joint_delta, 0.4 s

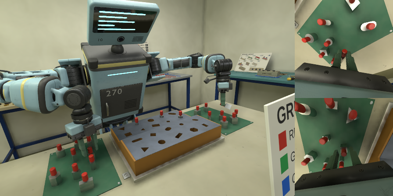R joints 126 56 -107 124 -91 79 -134, 417 -248 48, 0 0 -100, -35 94 0, 34. L joints 136 83 -112 109 -89 81 -114, 441 469 78, 11 -3 -99, -64 76 -9, 15. Torso joints 415. Base. Camera 945 -258 378, -85 43 -29, 47 88 -7

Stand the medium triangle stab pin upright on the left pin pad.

R499500500500500500500500 L478460500363673543446496 B500500500
